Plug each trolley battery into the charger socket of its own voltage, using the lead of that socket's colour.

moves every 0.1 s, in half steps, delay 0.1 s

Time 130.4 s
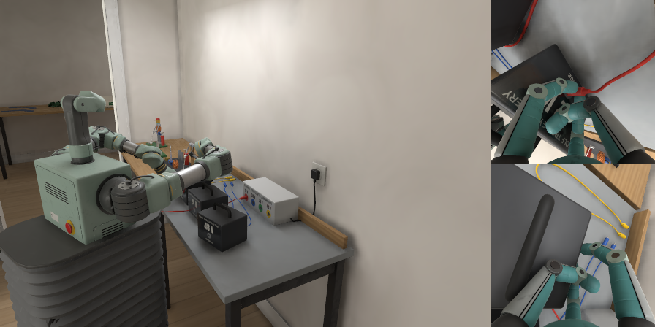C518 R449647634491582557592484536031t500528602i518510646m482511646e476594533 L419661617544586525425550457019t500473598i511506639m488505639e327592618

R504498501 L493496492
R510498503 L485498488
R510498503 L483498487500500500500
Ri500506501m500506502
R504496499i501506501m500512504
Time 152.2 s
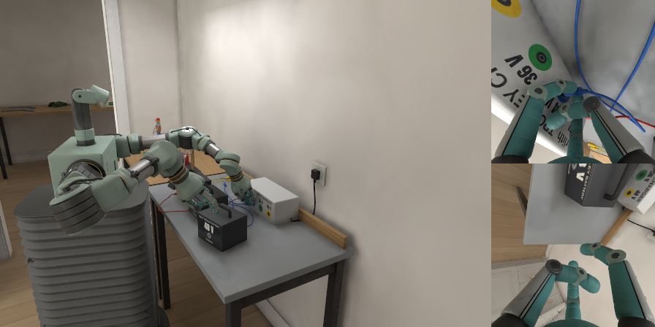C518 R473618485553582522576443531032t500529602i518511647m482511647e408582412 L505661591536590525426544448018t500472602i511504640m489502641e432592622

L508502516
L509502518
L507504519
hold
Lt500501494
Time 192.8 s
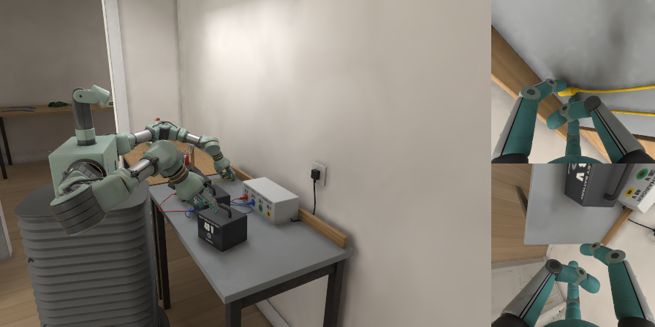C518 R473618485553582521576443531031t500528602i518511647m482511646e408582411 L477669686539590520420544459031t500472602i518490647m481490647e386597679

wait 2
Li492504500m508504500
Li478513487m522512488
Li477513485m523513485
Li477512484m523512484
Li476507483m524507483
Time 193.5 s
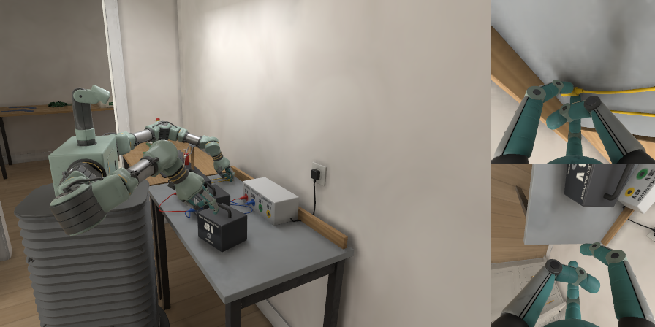C518 R473618485553582521576443531031t500528602i518511647m482511646e408582411 L477669686539590520420544459018t500472602i511499643m489499643e386598679

L498498501i473502483m527502483
Lm527500483
hold
hold
hold
L499480498
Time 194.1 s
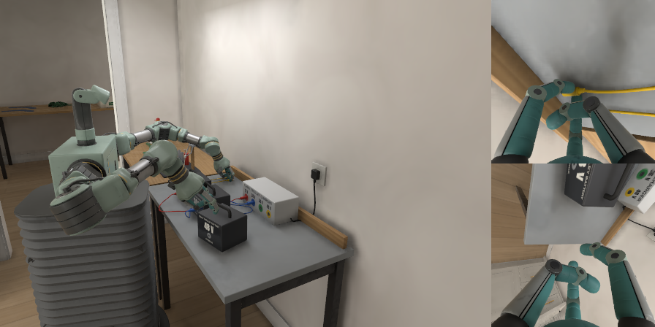C518 R473618485553582521576443531031t500528602i518511647m482511646e408582411 L477669686539590520420544459017t500472602i511501642m489501642e386598679

L499460498
L497434497501502497500
L494412496502504493500
L492388490505506490500
L493368487505508485500
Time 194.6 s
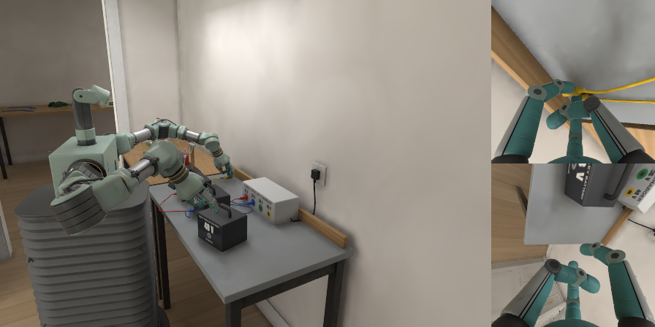C518 R473618485553582521576443531031t500528602i518511647m482511646e408582411 L477661686540590520420545459017t500472603i511501642m489500642e385594679

L492354484507510485500
L493350481509510484500
L493348475509510484500
L496350470507510483500
L498352465506514481500
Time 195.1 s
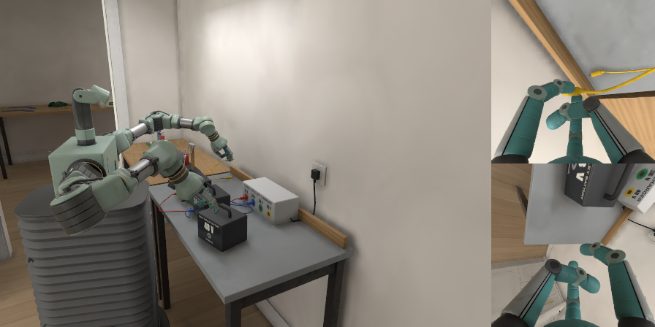C518 R472618485553582521576443531031t500528602i518511647m482511646e408582411 L477638683549585521423553466017t500472602i511501642m489500642e377584681

L503354459506518481500
L506356451506522481500
L509358446506524481500
L511362435505524479500
L514370425505526479500
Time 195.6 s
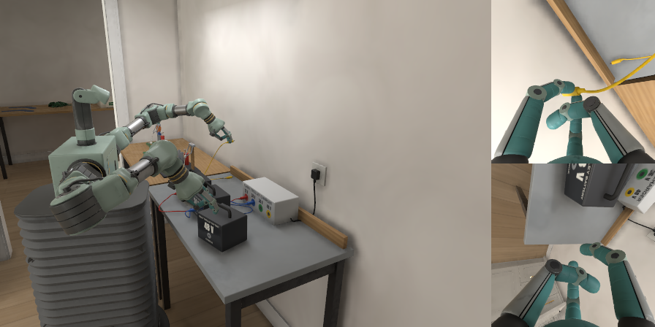C518 R473618485553582521576443531031t500528602i518511647m482511646e408582411 L478607675562576518427565478017t500472603i511501642m489500642e374576680

L518386407504526482500
L522404393501526485500
L526430376496524489500
L530454367492522494500
L531478360489520500500e558470459
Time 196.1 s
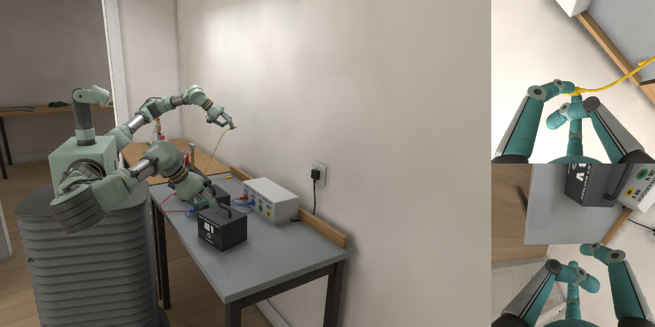C518 R472618485553582521576443531031t500528602i518511647m482511646e408582411 L482586657573568508432573491017t500472602i511501642m489500642e377568676

L530496356488520502500
L530512356488520502500
L530522356488520502500
L531532360488518502500
L532540362486516503500
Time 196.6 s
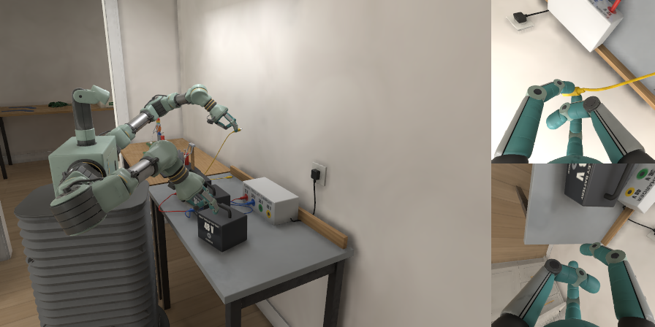C518 R473618485553582521576443531031t500528602i518511647m482511646e408583411 L489585629572569494431572494017t500472603i511501642m489500642e388564669

L533550365486508507500
L532558368485498512500
L533566372486488514500
L533576376484484516500
L533584382485482518500
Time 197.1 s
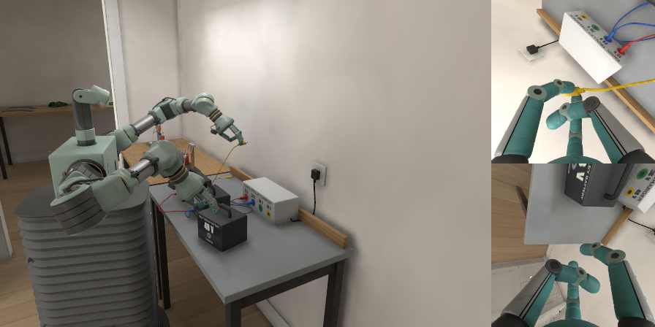C518 R473618485553582521576443531031t500528602i518511647m482511646e408582411 L495595603568571484427568491017t500472602i511501642m489500642e403565658

L532590387485482518500
L531594389485482518500
L532596393484480516500
L531602400484478516500
L530610409484474516500
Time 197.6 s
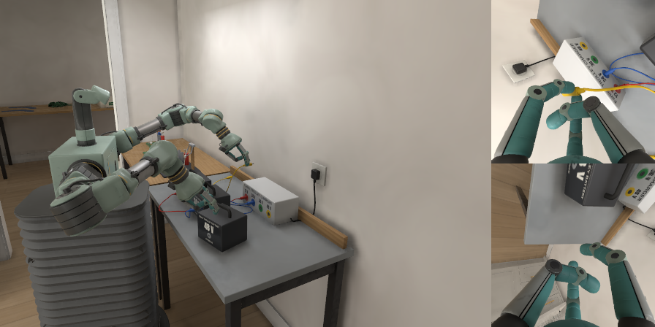C518 R473618485553582521576443531031t500528602i518511647m482511646e408583411 L502613581561578485422557475017t500472603i511501642m489500642e418570642

L528620422486468515500
L528626435486460515500
L527624450488458513500
L528616465489460510500
L530592483494472506500
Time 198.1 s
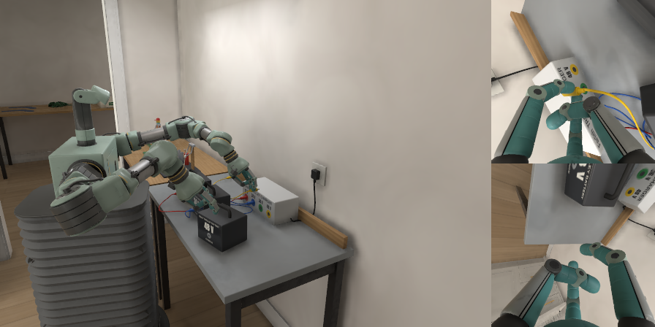C518 R473618485553582521576443531031t500528602i518511647m482511646e408582412 L508636566555583490424545453017t500472602i511501642m489500642e430582625

L532566499497484503500
L524538507
hold
hold
hold
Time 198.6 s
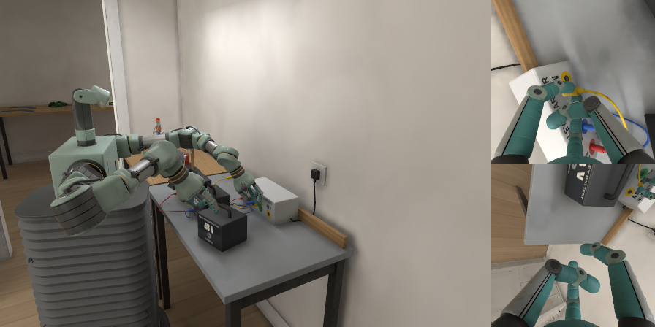C518 R473618485553582521576443531031t500528602i518511647m482511646e408582412 L514650564553585495429541443017t500472603i511501642m489500642e433591617

hold
hold
hold
L497496503
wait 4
L499510498500498500500
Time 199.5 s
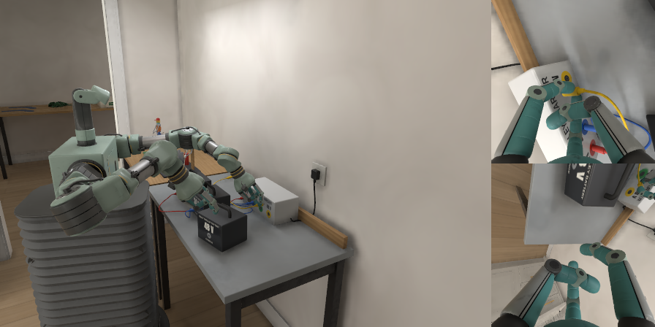C518 R473618485553582521576443531031t500528602i518511647m482511646e408582412 L514650564553584495429541443017t500472602i511501642m489500642e433591617

L504524492
L505542485500496500500
L509548484500494500500
L512546485
L511534490
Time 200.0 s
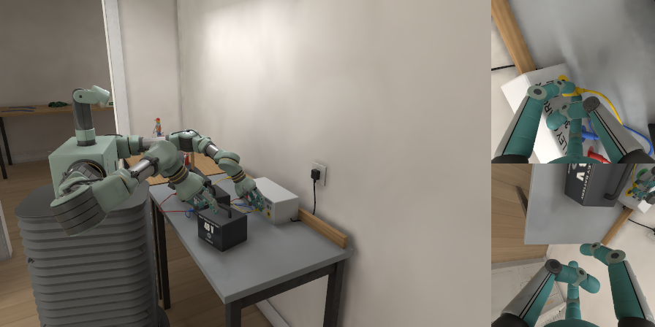C518 R473618485553582521576443531031t500528602i518511647m482511646e408582412 L515655563553585496430541442017t500472602i511501642m489500642e434595615

L509522497499498498500
hold
L501502502
hold
hold
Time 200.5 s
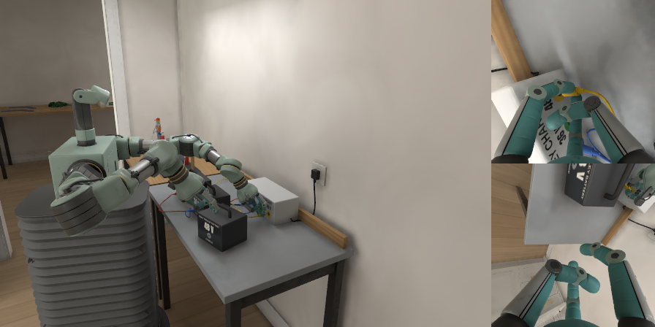C518 R473618485553582521576443531031t500528602i518511647m482511646e408582412 L517660561554584497431541441017t500472602i511501642m489500642e435598611

hold
L501496502
L503496503
L506496504495500498500
L504498505490500495500
L503498508484500491500
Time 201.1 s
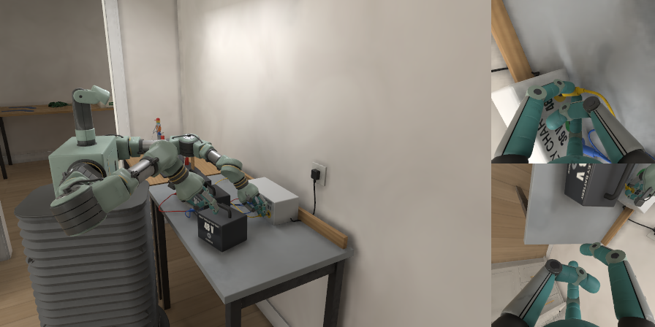C518 R473618485553582521576443531031t500528602i518511647m482511646e408582412 L518660561554584496431541440017t500472602i511501642m489500642e435599611

L500496506481500490500
L500496506492500494500
L499496504505500502500
L503498501520500510500
L504498499529500515500
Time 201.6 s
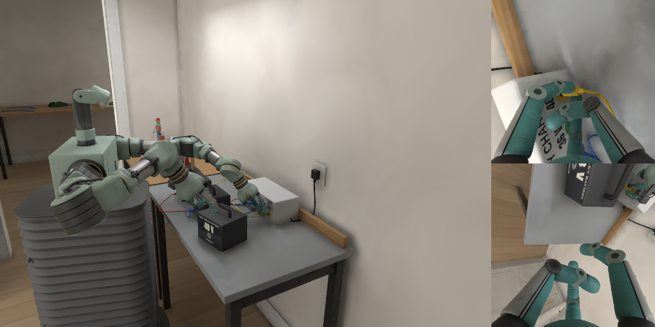C518 R473618485553582521576443531031t500528602i518511647m482511646e408582412 L519660562557582490433540438017t500472603i511501642m489500642e434601615

L506496498529500515500
L504494499524500513500
L503494503511500507500
L503494508497500499500
L503496509489500493500
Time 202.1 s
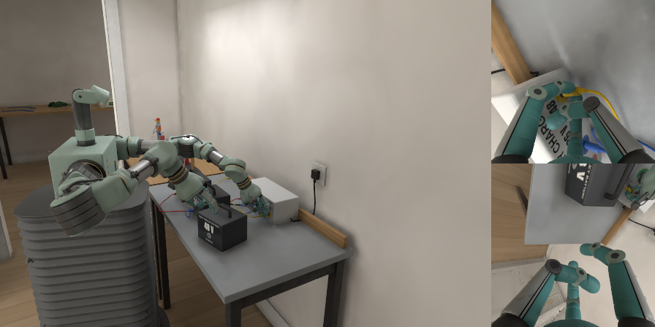C518 R473618485553582521576443531031t500528602i518511647m482511646e408582412 L519660562549587504429543444018t500472602i511501642m489501642e435597603

L503496509483500489500
L503496509486500490500
hold
hold
hold
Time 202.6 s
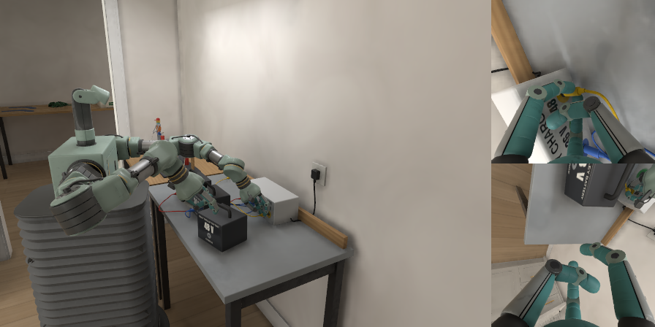C518 R472618485553582521576443531031t500528602i518511647m482511646e408582412 L520660562553585497431541441018t500472603i511501642m489502642e435599609

hold
hold
hold
L503500508
L504502511
L507504513
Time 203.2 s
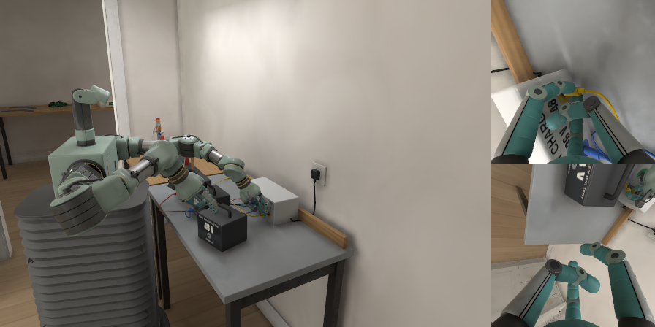C518 R472618485553582521576443531031t500528602i518511647m482511646e408582412 L520660562553584496431541441018t500472602i511501642m489502641e435599610

L507504514
L507504513
hold
hold
hold
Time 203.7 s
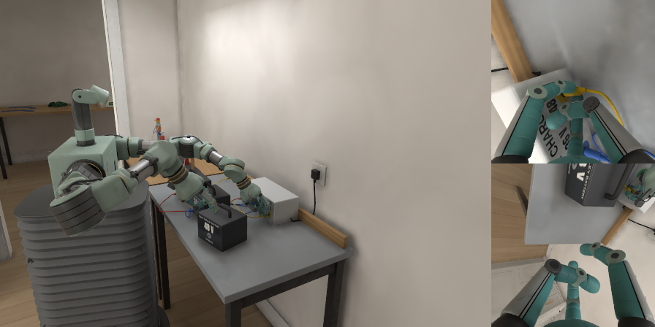C518 R472618485553582521576443531031t500528602i518511647m482511646e408582412 L520661563553584496431541441018t500472602i511503641m489503641e435600610

hold
L507500513
L509502514
L512502515
L512502515
